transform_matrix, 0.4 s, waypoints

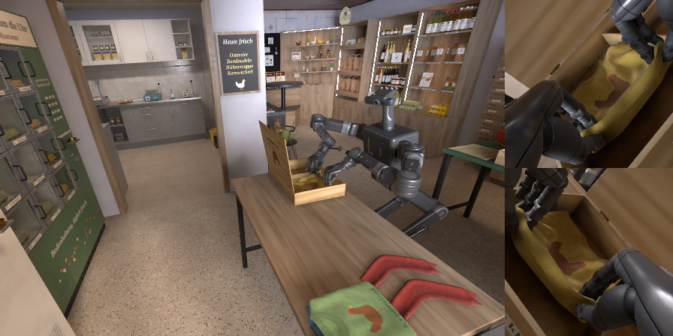R 485 -30 869, 16 9 -98, 85 50 18, 4, tips 15 33 125, 20 51 126, 4 53 125, -12 47 122, -28 88 110. L 466 112 870, 18 -5 -98, -95 25 -19, 4, tips 17 -34 124, 21 -52 126, 4 -54 124, -13 -47 121, -28 -49 109. Base. Camera 1052 1245 1543, -12 -90 -42, -99 15 -6
right matrix: -0.504 0.849 0.159 0.485 0.864 0.495 0.093 -0.030 0.001 0.184 -0.983 0.869; gripper: 0.004; thumb: 0.015 0.033 0.125; index: 0.020 0.051 0.126; middle: 0.004 0.053 0.125; ring: -0.012 0.047 0.122; little: -0.028 0.088 0.110
left matrix: -0.256 -0.950 0.180 0.466 -0.967 0.252 -0.047 0.112 -0.001 -0.186 -0.982 0.870; gripper: 0.004; thumb: 0.017 -0.034 0.124; index: 0.021 -0.052 0.126; middle: 0.004 -0.054 0.124; ring: -0.013 -0.047 0.121; little: -0.028 -0.049 0.109
base: 0.000 0.000 0.000

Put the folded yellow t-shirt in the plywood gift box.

right matrix: -0.502 0.857 0.112 0.485 0.865 0.499 0.061 -0.030 -0.004 0.127 -0.992 0.865; gripper: 0.000; thumb: 0.016 0.049 0.120; index: 0.020 0.039 0.121; middle: 0.004 0.050 0.124; ring: -0.013 0.048 0.122; little: -0.028 0.090 0.109
left matrix: -0.247 -0.960 0.129 0.465 -0.969 0.245 -0.031 0.112 -0.001 -0.132 -0.991 0.865; gripper: 0.000; thumb: 0.018 -0.064 0.111; index: 0.019 -0.032 0.117; middle: 0.005 -0.049 0.122; little: -0.028 -0.050 0.109
